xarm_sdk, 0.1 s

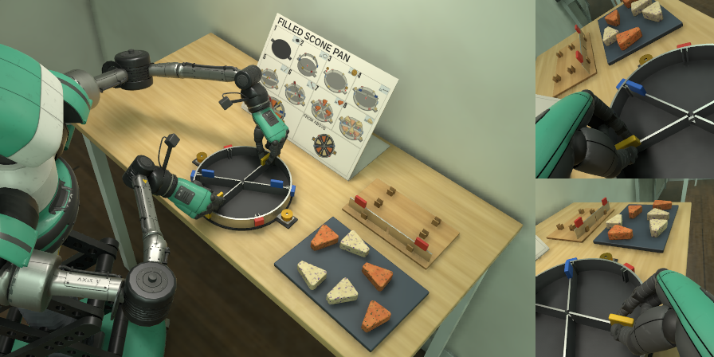R 438 134 912, 43 52 -74, 75 -66 -2, 0, tips 16 37 125, 17 58 126, 7 45 63, -10 43 56, -22 42 51. L 557 271 914, -12 -11 -99, -75 66 2, 1, tips 14 -36 124, 16 -58 125, 7 -46 63, -10 -43 56, -22 -42 51. Base. Camera 551 -776 2002, 1 67 -75, 100 0 1
right.set_servo_cartesian([437.6, 133.6, 911.9, -178.2, -42.4, 47.5])
right.set_gripper_position(0)
right.move_thumb(16.3, 36.7, 124.6)
right.move_index(16.9, 58.2, 125.9)
right.move_middle(6.6, 44.7, 63.1)
right.move_ring(-10.4, 42.6, 55.8)
right.move_little(-21.9, 41.6, 50.6)
left.set_servo_cartesian([557.4, 271.1, 913.6, 179.1, -9.4, -130.9])
left.set_gripper_position(6)
left.move_thumb(14.4, -35.9, 124.3)
left.move_index(16.2, -57.5, 125.3)
left.move_middle(6.8, -45.5, 63.0)
left.move_ring(-10.5, -43.5, 56.2)
left.move_little(-22.0, -42.0, 51.1)
base.move(0.0, 0.0, 0.0)

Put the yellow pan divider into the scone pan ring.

right.set_servo_cartesian([438.1, 133.6, 927.7, -178.9, -42.3, 47.9])
right.set_gripper_position(31)
right.move_thumb(16.3, 32.6, 124.6)
right.move_index(16.9, 61.6, 125.9)
right.move_middle(6.6, 44.7, 64.0)
right.move_ring(-10.6, 42.9, 55.4)
right.move_little(-21.5, 41.6, 50.6)
left.set_servo_cartesian([557.6, 271.4, 930.7, 179.1, -9.3, -130.8])
left.set_gripper_position(40)
left.move_thumb(14.4, -31.9, 124.3)
left.move_index(15.1, -61.6, 125.3)
left.move_middle(6.8, -44.7, 63.6)
left.move_ring(-10.2, -42.9, 56.0)
left.move_little(-21.6, -42.0, 51.0)
base.move(-0.1, 0.1, 0.0)
